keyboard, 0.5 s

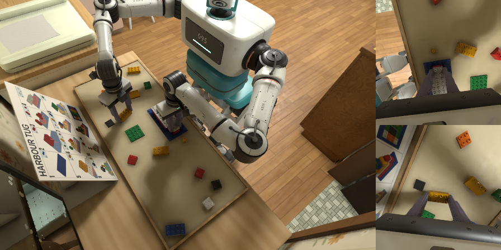R -263 783 555, -1 100 0, 56 1 83, 63. L -37 767 483, -3 100 -1, -82 -3 -57, 31. Base. Camera 816, 2 84 54, 100 -2 0

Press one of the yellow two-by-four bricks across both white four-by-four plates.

R> x10 L> r3 z10
